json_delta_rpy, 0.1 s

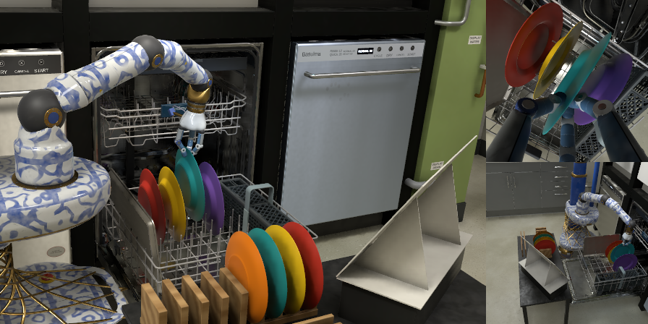R 571 298 530, -13 5 -99, 99 3 -12, 0, tips 0 -9 146, 3 4 145, -4 3 146. Base. Camera -203 -1510 1264, 45 82 -36, 89 -46 6

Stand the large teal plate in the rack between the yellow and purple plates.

{"arm": {"position": {"x": 5.2, "y": -0.3, "z": -9.2}, "grip": 0.08}}
